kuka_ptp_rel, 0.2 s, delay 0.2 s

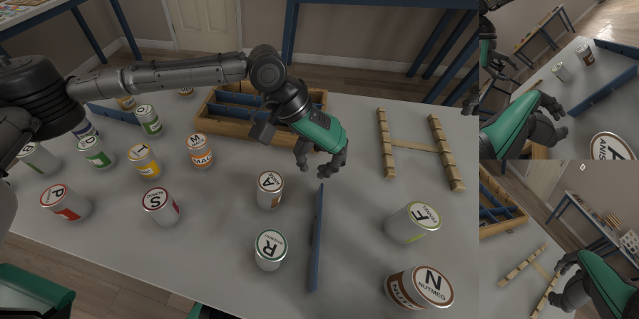R joints 103 76 -84 113 -104 64 -151, 537 -290 975, 1 -1 -100, 98 20 1, 40, tips 15 19 124, 24 74 126, 6 75 125, -10 41 66, -21 39 59. L joints 89 39 -84 111 95 -56 -23, 421 -30 893, 1 -3 -100, 0 100 -3, 17, tips 15 -31 124, 24 -63 125, 6 -63 125, -10 -40 66, -21 -39 60. Torso joints 204. Base. Head 17 43. Camera 152 24 1244, 57 21 -79, 29 -96 -5

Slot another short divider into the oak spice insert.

R: PTP_REL {A1 0.01, A2 0.01, A3 0.00, A4 0.05, A5 -0.02, A6 0.02, A7 0.04}
R: GRIP(40.5)
L: PTP_REL {A1 -0.04, A2 -0.58, A3 -0.99, A4 6.25, A5 -5.67, A6 0.02, A7 8.53}
L: GRIP(17.0)
